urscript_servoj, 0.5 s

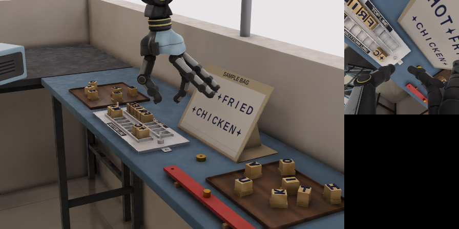R joints 47 27 2 129 -11 20 40, 411 -381 145, 3 -10 -99, 24 -96 10, 31, tips 0 -29 176, 30 125 157, 0 26 178, -30 123 158. Torso joints 556. Camera -701 -1039 535, 82 47 -33, 50 -87 0
servoj([0.8288, 0.4701, 0.0329, 2.2471, -0.1949, 0.3413, 0.7057])
rq_move(202)
set_thumb([0.000, -0.029, 0.176])
set_index([0.030, 0.125, 0.157])
set_middle([0.000, 0.026, 0.178])
set_ring([-0.030, 0.123, 0.158])
set_torso([0.556])

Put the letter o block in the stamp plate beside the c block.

servoj([0.9198, 0.6085, -0.1093, 1.9584, -0.0488, 0.5175, 0.9478])
set_ring([-0.030, 0.125, 0.157])
